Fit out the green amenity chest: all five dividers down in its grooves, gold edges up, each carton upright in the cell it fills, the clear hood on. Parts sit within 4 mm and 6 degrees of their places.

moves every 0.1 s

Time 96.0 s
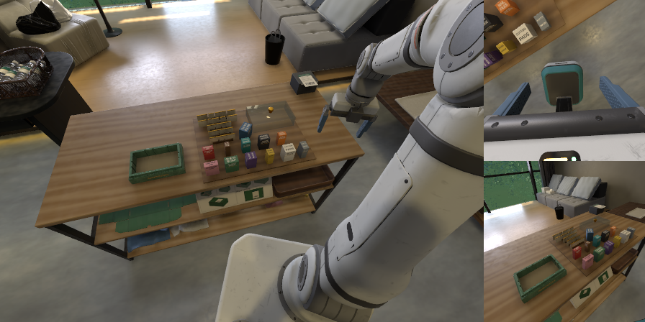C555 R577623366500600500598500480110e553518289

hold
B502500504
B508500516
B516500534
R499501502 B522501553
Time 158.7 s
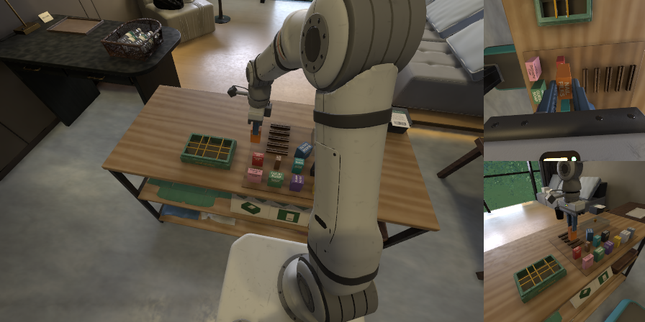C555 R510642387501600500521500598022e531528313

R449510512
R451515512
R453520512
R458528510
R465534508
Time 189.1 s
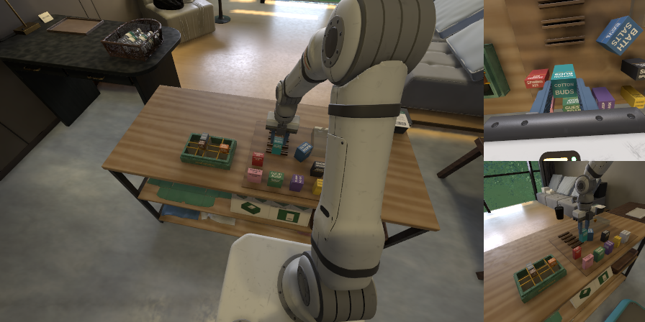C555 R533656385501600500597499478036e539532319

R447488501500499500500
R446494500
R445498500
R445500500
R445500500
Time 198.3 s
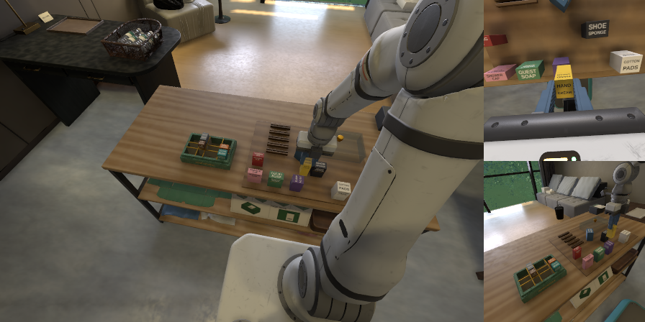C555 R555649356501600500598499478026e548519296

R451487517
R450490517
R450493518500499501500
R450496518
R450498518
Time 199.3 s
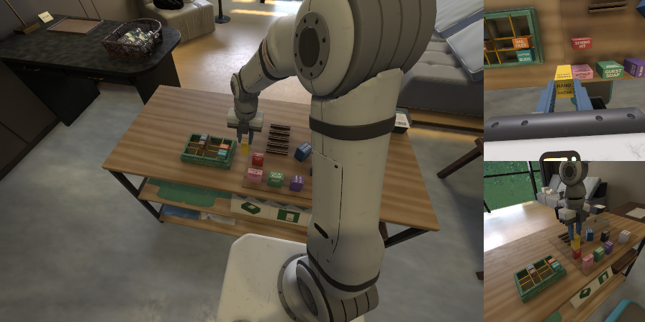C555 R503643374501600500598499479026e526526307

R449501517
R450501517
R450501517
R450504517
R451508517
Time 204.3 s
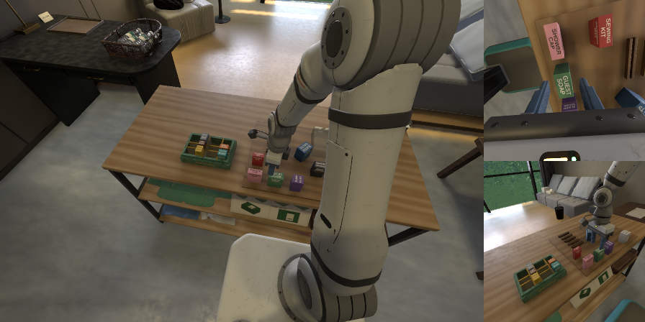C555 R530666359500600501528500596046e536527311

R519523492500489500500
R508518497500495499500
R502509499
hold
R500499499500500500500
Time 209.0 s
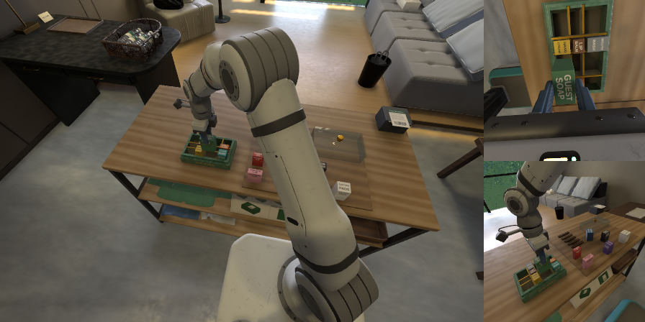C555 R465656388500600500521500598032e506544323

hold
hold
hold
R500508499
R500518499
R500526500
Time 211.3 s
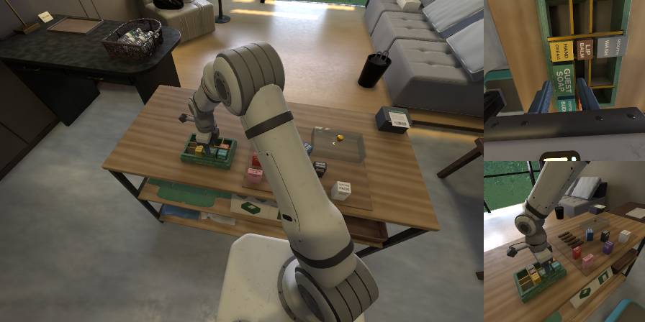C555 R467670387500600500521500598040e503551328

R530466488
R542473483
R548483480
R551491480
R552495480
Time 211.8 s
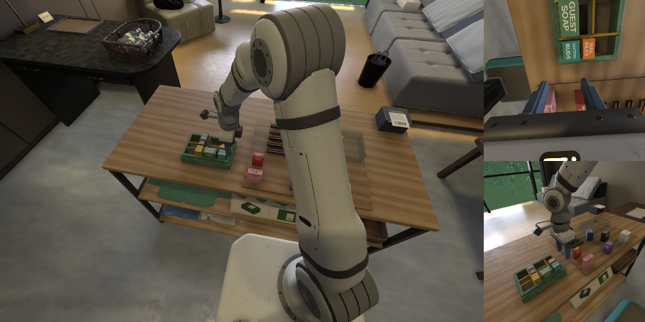C555 R491660378500600500521500598051e517536319

R553498479
R552499479
R552500479
R552500479
R553500479
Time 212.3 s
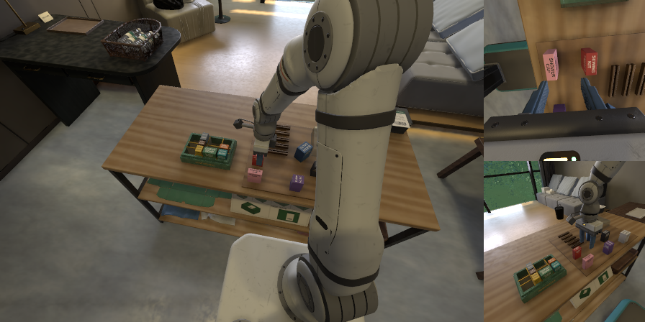C555 R517659368500600500521500598051e532528311

R553501479
R552503480
R551506480
R550513480
R546520482
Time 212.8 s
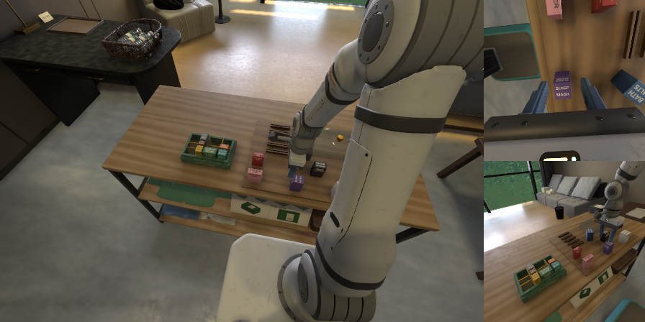C555 R548664356499600500521500598051e545525308

R531525488
R516525494
R506516498
R502505500
hold
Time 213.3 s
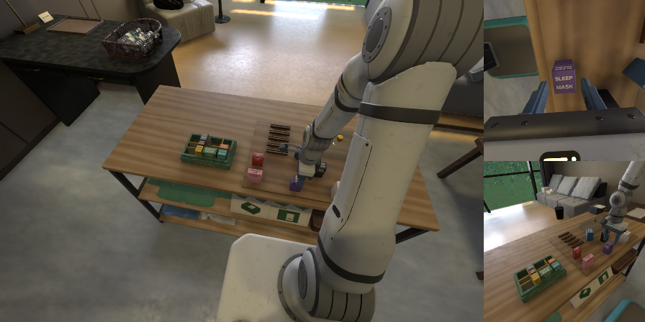C555 R555672353500600500521500598051e550529314

hold
hold
R500502500
R500505500
R500506500
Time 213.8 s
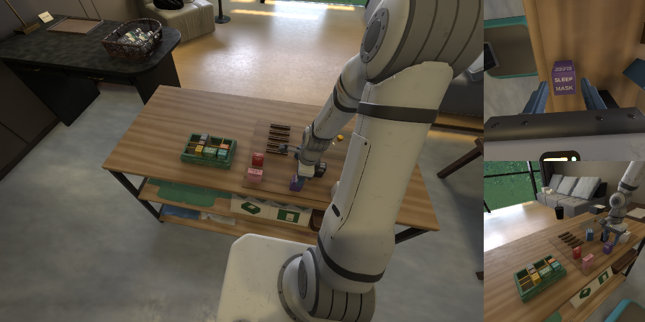C555 R555673354500600500521500598051e550529315

R500505500
R500505499
R500506500
R500506500
R500505500
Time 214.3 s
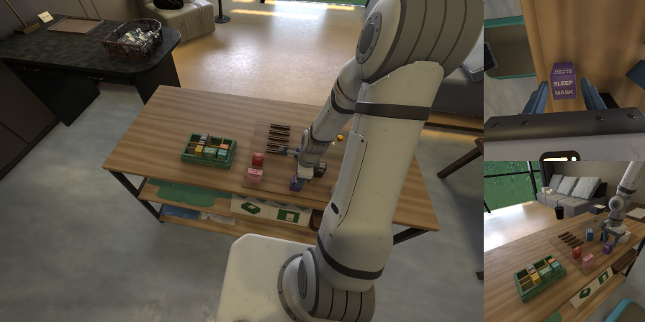C555 R555676354500600500521500598051e551531318

hold
hold
R500500500500500500483
hold
hold
hold
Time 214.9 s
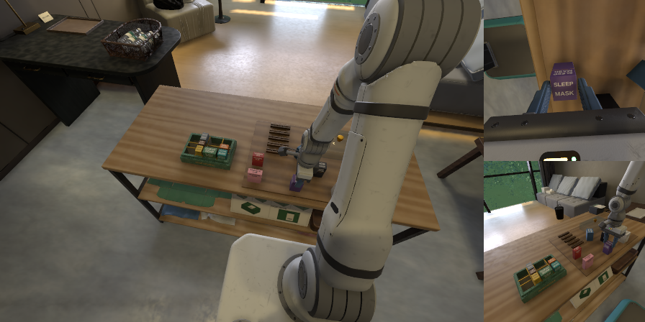C555 R555677354500600500521500598038e551532319

hold
hold
hold
R500500500500500500497
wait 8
R500500499
hold
hold
hold
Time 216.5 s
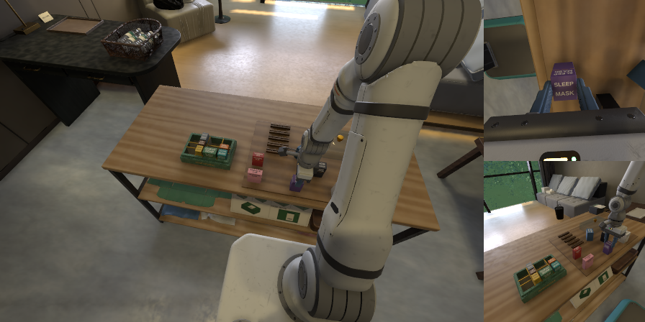C555 R555677353500600500521500598036e551532319

R500489500
R499477501
R493465505500504500500
R484460511500510500500
R473466519500517500500
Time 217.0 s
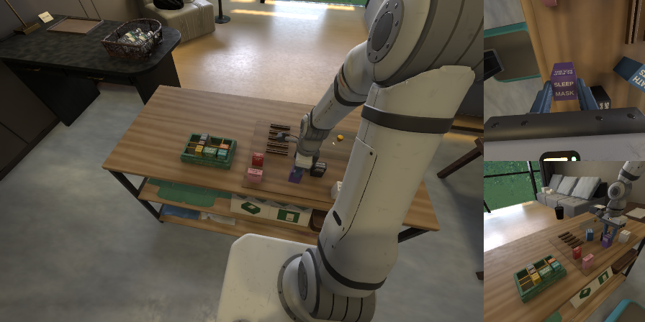C555 R551663356500600500528500596036e548525308

R463477525500523500500
R459487529500526500500
R458493530500526500500
R458496530500526501500
R458498529500527501500
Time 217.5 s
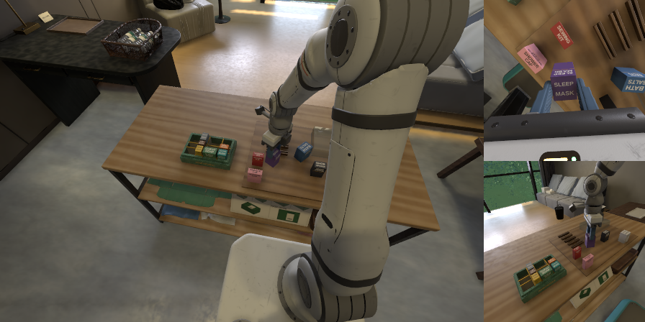C555 R527656372501600500572500570036e537526310

R458499529500527500500
R458500529500527500500
R458500530500527501500
R459500530500526501500
R459500529500526500500
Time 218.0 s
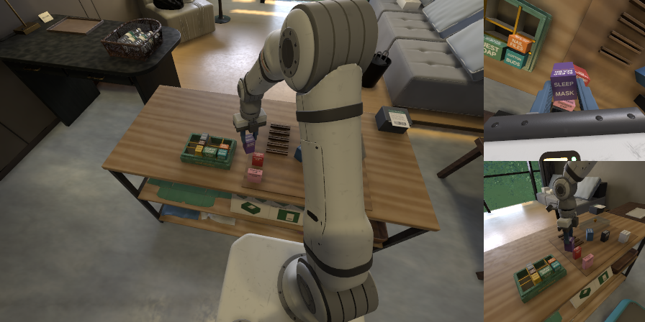C555 R504656388501600499596500527036e526534320

R458500529501527500500
R458500529501527500500
R461500528500525501500
R468501522500520501500
R478502515501514500500
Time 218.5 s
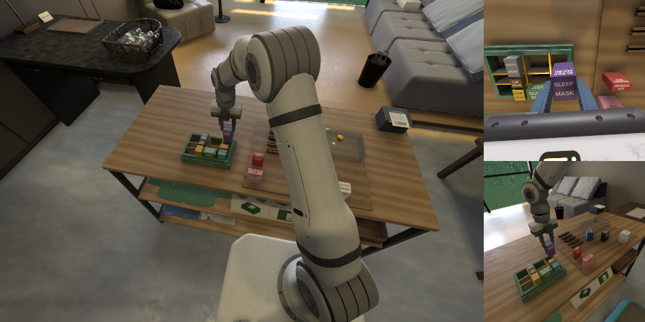C555 R484656402501600499599499483036e516546329

R489501508501507500500
hold
hold
hold
R500508499
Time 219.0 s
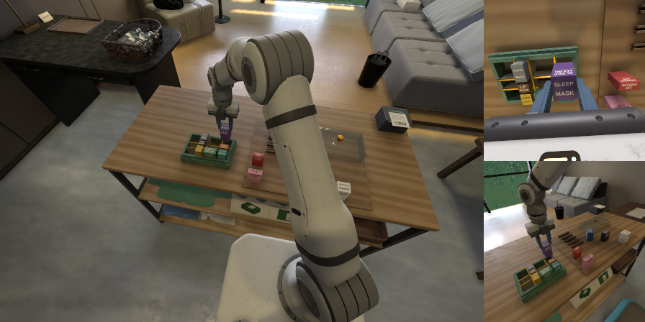C555 R482656403500600500598500479036e514548331

R500518499501500500500
R500525499
R500527499
R500529500
R500529500
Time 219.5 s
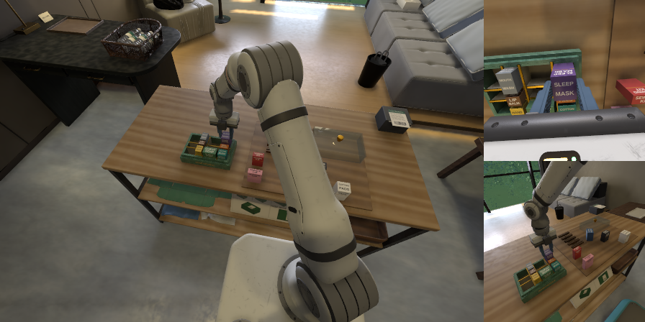C555 R482671403501600501598500479036e512553335

R500523500
R500515500
R500507500
hold
hold
R500500499500500499509
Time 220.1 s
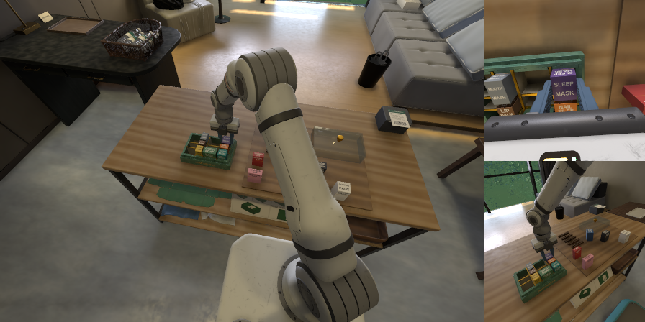C555 R482677403500600501598500479036e511557338

hold
R500500500
hold
R501497500
R500488500
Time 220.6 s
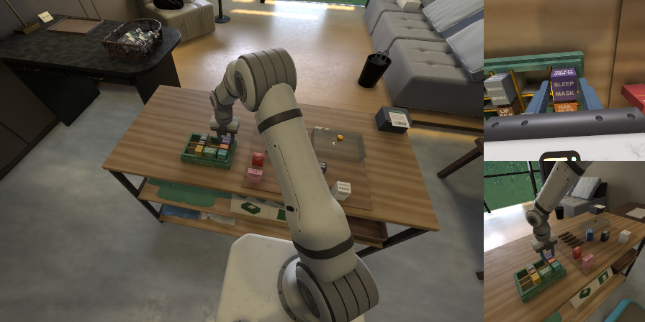C555 R482676403501600501598499479045e511557337

R500477500500500500511
R502463500500501500500
R507454499500502500500
R520454497500505500500
R534462495500508500500
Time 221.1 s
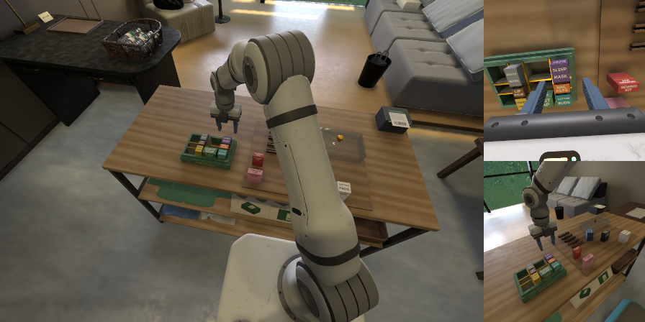C555 R485659403501600501597499477056e516546330

R545473494499510500500
R550482494499511500500
R552489494500512500500
R553492493500513500500
R554495493500513500500
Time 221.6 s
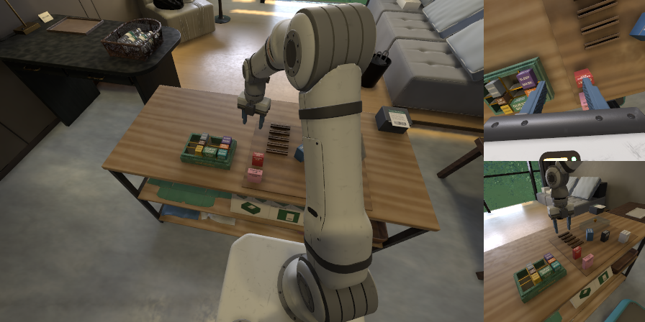C555 R513647399501600500589500455056e530536324

R554498493500512500500
R553501493500512500500
R553503493500513500500
R553507493500513500500
R553511493499512499500
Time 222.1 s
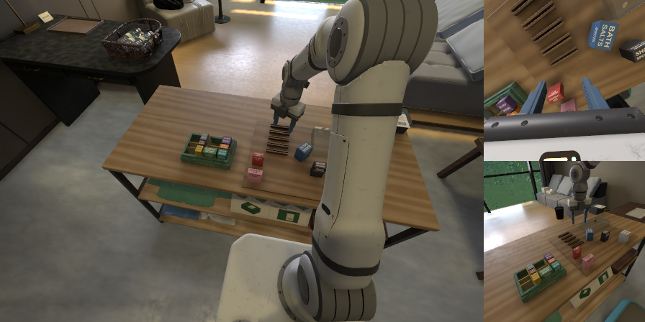C555 R540648396500600501578501437056e544533321

R550517494499512499500
R546524494500511500500
R539533495500509500500
R531539496500507499500
R518538498500504499500
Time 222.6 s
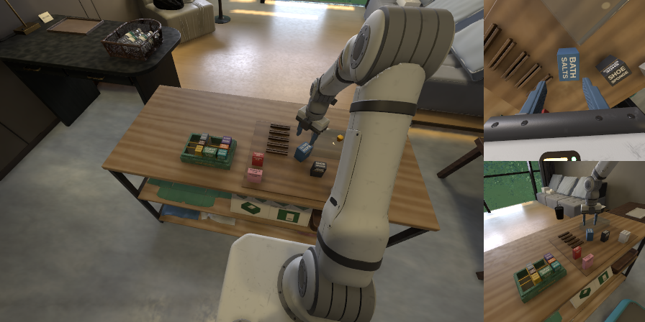C555 R566664393500600500563500422056e555539327

R508530499
R502516500501501500500
R500505500
hold
hold
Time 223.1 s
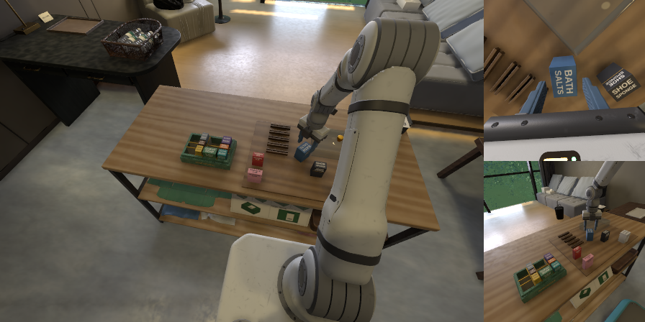C555 R568672393500600500561500421056e557543332

R500500500
R500502500
R500504500
R500505500
R500505500
R500505500
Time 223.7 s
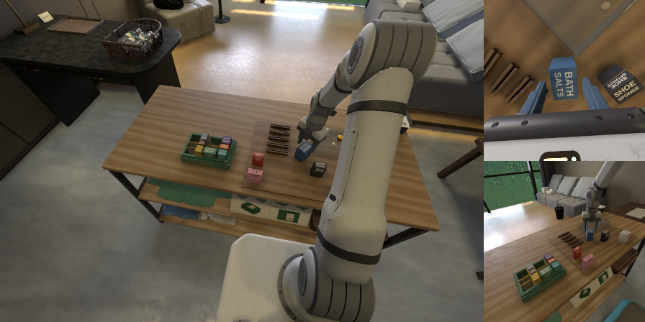C555 R568674393500600500562500421056e557545333

R500506500
R500506500
R500505500
hold
hold
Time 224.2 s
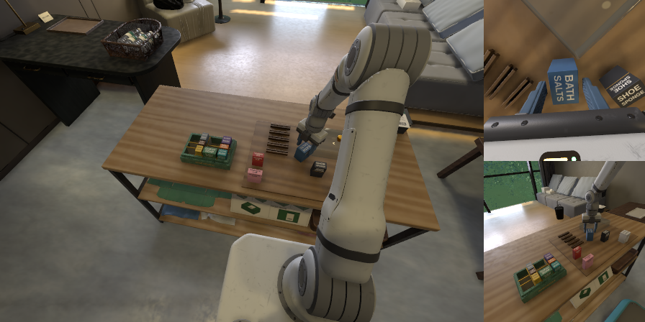C555 R568677393500600500562500421056e558546334

R499500499500500500482
hold
R500500500
hold
hold
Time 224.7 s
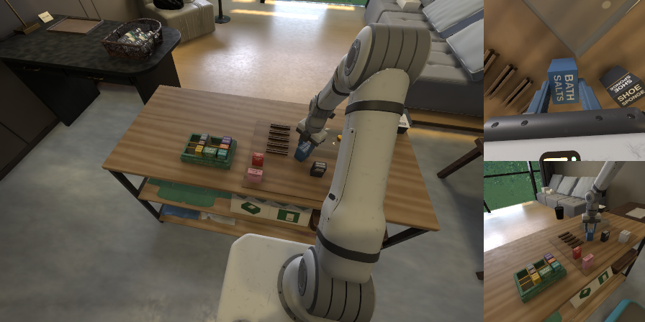C555 R568677393500600500562500421042e558546334

hold
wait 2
R499488500500499500500
R495476501500496500500
R482466502500488500500
R469463504500480500500
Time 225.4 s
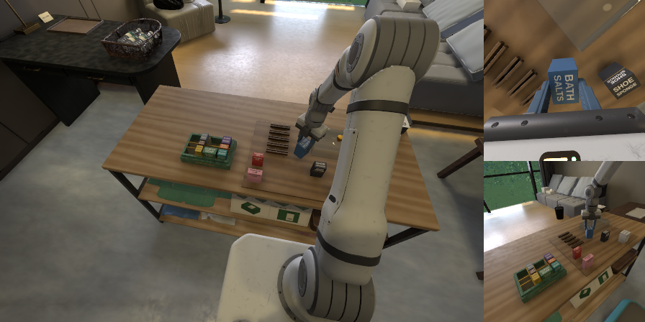C555 R564668393500600500568500427042e555541330

R459469506500474500500
R454478506500470500500
R452485507500468500500
R452489507500468500500
R452493506500468500500
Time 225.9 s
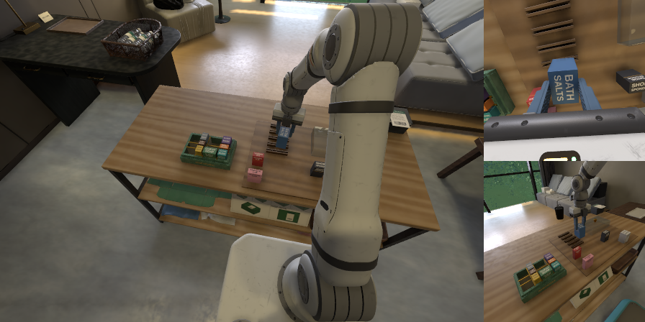C555 R543657396501600500595499468042e542537326

R452495506500468500500
R451497507500468501500
R451499507500468501500
R452499506500468500500
R452499506500468500500
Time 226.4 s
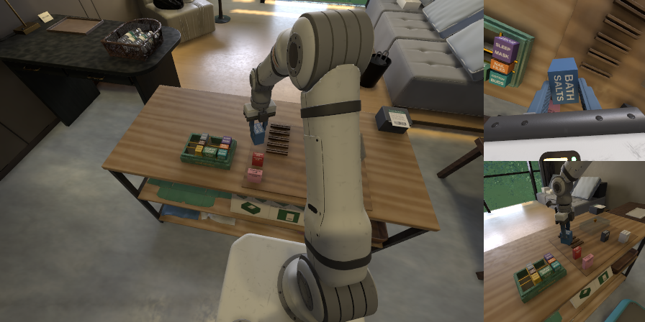C555 R513655400501600500594499534042e529540328

R452499506500468500500
R452499507500468501500
R452500507500468501500
R451500507500468500500
R452499506500468500500
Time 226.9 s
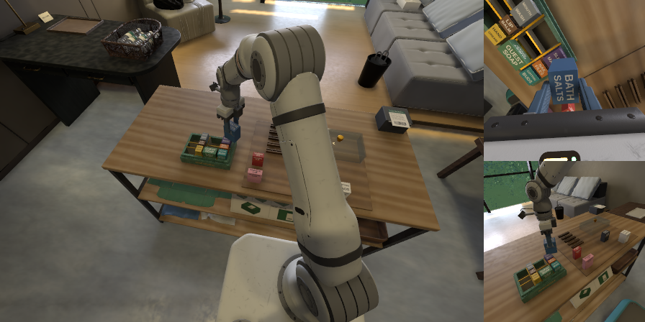C555 R489656403500600500562500578042e516547331

R454499506500470501500
R463500505500476501500
R474501504501483500500
R487501502501491500500
hold
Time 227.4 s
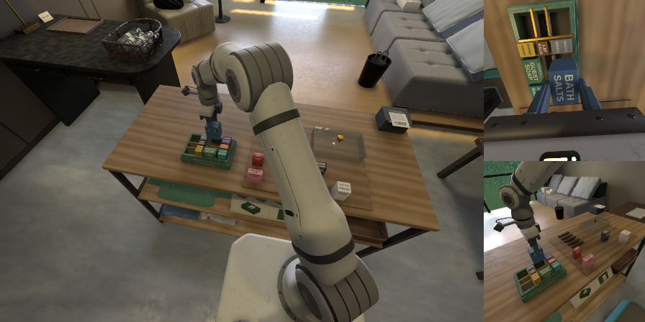C555 R469656406501600500521499598042e507553333

hold
hold
hold
R500508499
R500517499
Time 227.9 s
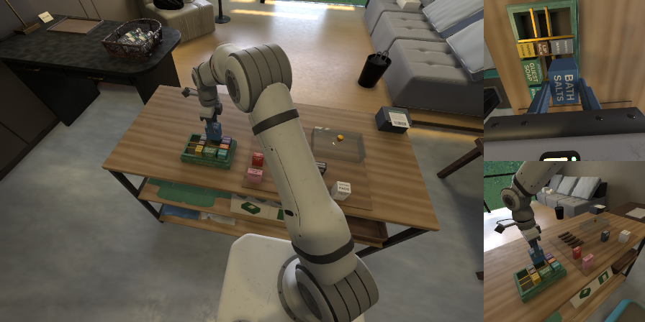C555 R469659406501600500521500598042e507554333

R500525500
R500527500
R500529500
R500528500
R500523500
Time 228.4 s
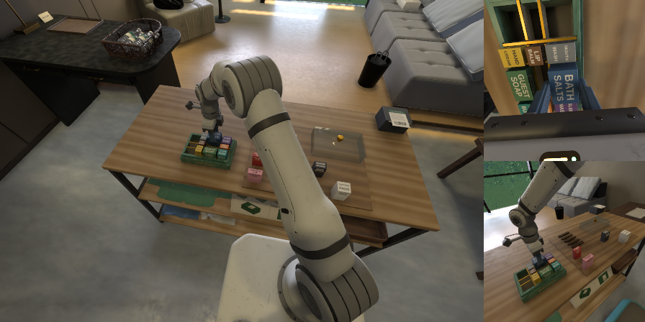C555 R469674406501600500521500598042e505561337

R501515499
R501507499
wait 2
R500500500500500500510
R500500500500500500508
hold
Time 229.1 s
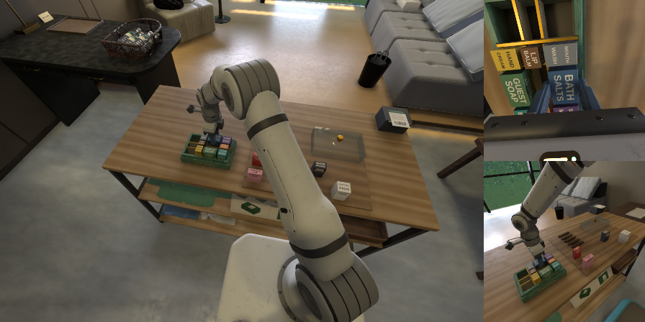C555 R469677406500600500521500598042e504563339

hold
hold
hold
R500494500
R500484500
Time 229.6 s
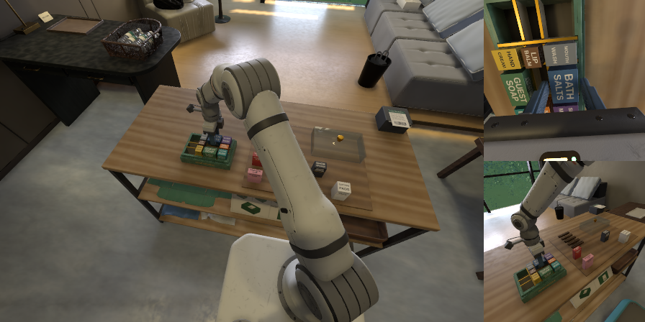C555 R469675406500600500521500598050e505563338

R509476496
R525473491
R539477487
R547486485
R549494484499499500496
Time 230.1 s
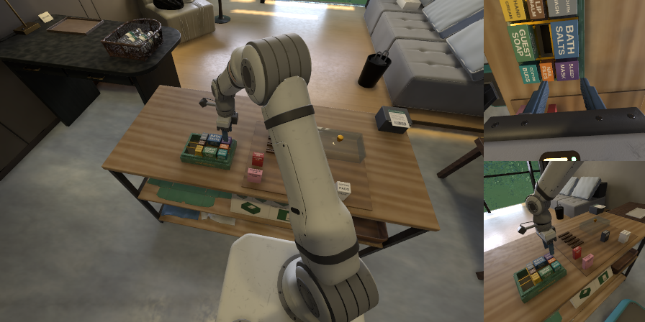C555 R487665400500600500521500598050e514549332

R550498483
R551499483500500500500
R551499483
R550499483
R550500483
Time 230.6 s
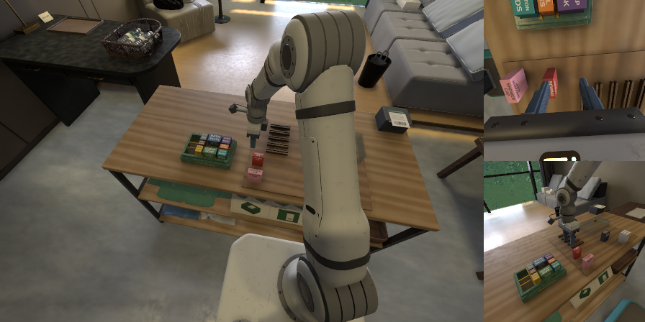C555 R512664392500600500521500598046e528540327

R550500483
R550500483
R550500484
R550499483
R551499483
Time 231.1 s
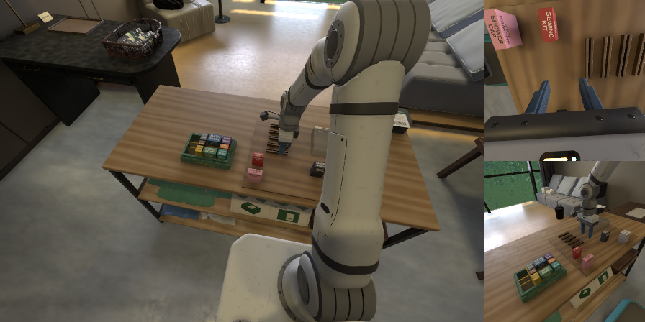C555 R540664383500600500521500598046e542534322

R551500483
R550500484
R550501483
R549503483
R548508484
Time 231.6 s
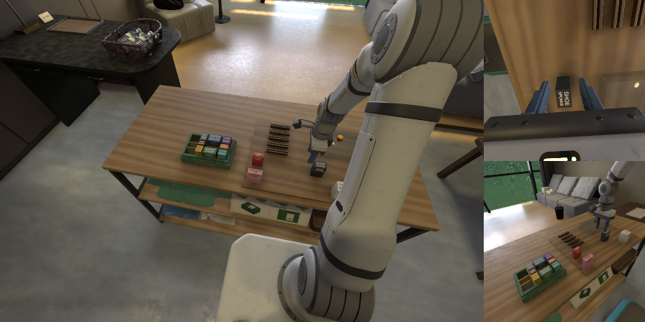C555 R570665373500600500521500598046e556532318

R540513487
R525518491
R512515496
R504507499
hold
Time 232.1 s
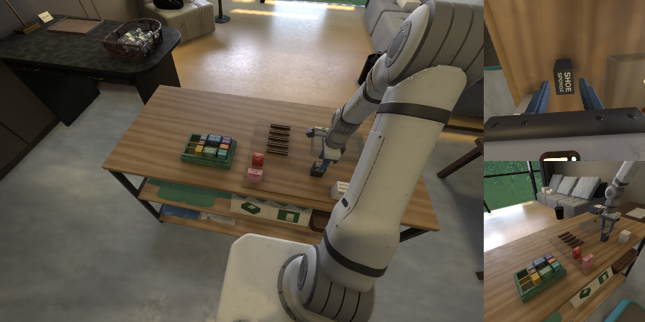C555 R580672370500600500521500598046e564535320

hold
hold
R500502500
R500504499
R500505500
R500505500
